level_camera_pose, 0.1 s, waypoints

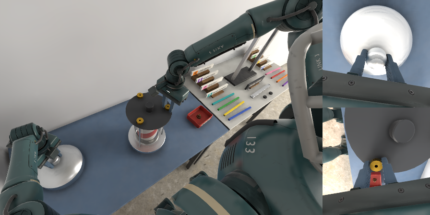R 82 484 402, 0 100 1, -77 -1 64, 24. L -359 676 239, -1 100 0, 26 0 96, 39. Base. Camera 766, 9 77 63, 99 -11 0
R520621350500600501423499564024 L410669310499600500526500596039 B500500500

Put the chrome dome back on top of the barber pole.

R520621351499600501423499564034 L410670310500600500526500596029
